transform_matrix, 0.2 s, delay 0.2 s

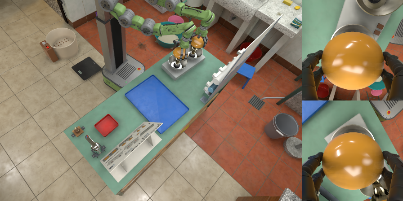R 650 -15 218, 0 0 -100, -71 70 0, 114, tips 18 -64 148, 18 66 147, -18 65 148, -18 -64 148. L 697 180 216, 0 0 -100, -99 -13 0, 114, tips 19 66 148, 18 -64 148, -18 -65 147, -18 64 147. Base. Camera 990 -1064 1356, -21 42 -88, 81 58 9
right matrix: -0.705 -0.709 -0.005 0.650 -0.709 0.705 -0.001 -0.015 0.004 0.002 -1.000 0.218; gripper: 0.114; thumb: 0.018 -0.064 0.148; index: 0.018 0.066 0.147; middle: -0.018 0.065 0.148; ring: -0.018 -0.064 0.148
left matrix: 0.135 -0.991 0.004 0.697 -0.991 -0.135 0.001 0.180 -0.001 -0.004 -1.000 0.216; gripper: 0.114; thumb: 0.019 0.066 0.148; index: 0.018 -0.064 0.148; middle: -0.018 -0.065 0.147; ring: -0.018 0.064 0.147
base: 0.000 0.000 0.000

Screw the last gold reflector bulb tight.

right matrix: -0.994 0.106 -0.001 0.648 0.106 0.994 0.002 -0.016 0.001 0.002 -1.000 0.216; gripper: 0.100; thumb: 0.018 -0.056 0.149; index: 0.018 0.050 0.151; middle: -0.018 0.050 0.150; ring: -0.018 -0.049 0.150
left matrix: -0.700 -0.714 0.006 0.697 -0.714 0.700 0.005 0.180 -0.008 -0.001 -1.000 0.214; gripper: 0.100; thumb: 0.019 0.057 0.150; index: 0.018 -0.050 0.151; middle: -0.018 -0.049 0.150; ring: -0.018 0.048 0.150
